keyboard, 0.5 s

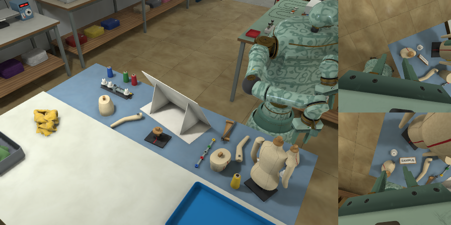R 580 881 812, -1 100 0, -100 0 -4, 44. L 747 823 971, 13 94 -32, -93 0 -36, 44. Base. Camera 1135, 0 66 75, 100 0 0

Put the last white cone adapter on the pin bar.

R> d1 f116 s1 e1
